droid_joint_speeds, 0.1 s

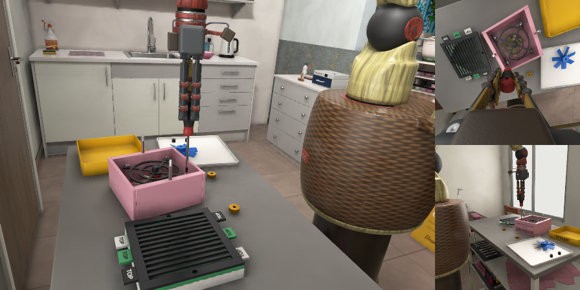R joints -17 13 30 95 0 42 9, 550 165 243, -1 0 -100, 15 -99 0, 29. Torso joints 368. Camera 510 848 434, -4 -93 -37, -100 2 7

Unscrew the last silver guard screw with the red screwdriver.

[0.00, -0.01, 0.01, 0.01, 0.00, -0.01, 2.27, 0.84, 0.000]
